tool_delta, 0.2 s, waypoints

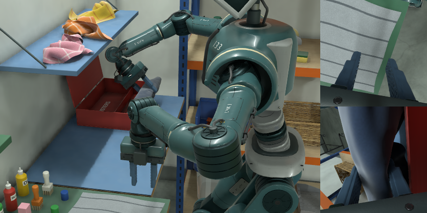R -39 695 1619, 68 72 -12, -71 69 13, 37. L -43 677 981, -1 100 0, 98 1 -18, 40. Base. Camera 799, 0 42 91, 100 0 0

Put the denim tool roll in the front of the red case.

R484508490497500500490 L500500500 B500500500
